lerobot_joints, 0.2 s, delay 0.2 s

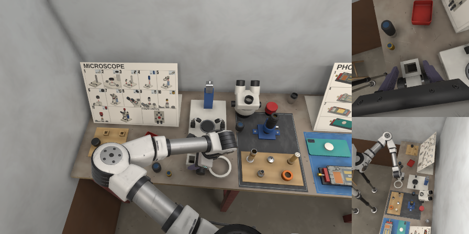R joints -50 101 109 136 108 96 -159, 593 24 62, 17 47 -86, 94 -33 1, 64. Torso joints 610. Base. Camera 268 73 924, 53 -2 -85, -17 -98 -8
{"j1.pos": -49.6, "j2.pos": 101.5, "j3.pos": 109.3, "j4.pos": 136.3, "j5.pos": 107.8, "j6.pos": 96.3, "j7.pos": -158.5, "grip.pos": 59, "t1.pos": 609.9, "forward.pos": 0.0, "left.pos": 0.0, "turn_left.pos": 0.0}

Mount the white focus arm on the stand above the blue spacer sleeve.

{"j1.pos": -49.0, "j2.pos": 99.6, "j3.pos": 112.9, "j4.pos": 135.3, "j5.pos": 111.5, "j6.pos": 95.0, "j7.pos": -159.2, "grip.pos": 59, "t1.pos": 610.0, "forward.pos": 0.0, "left.pos": 0.0, "turn_left.pos": 0.0}
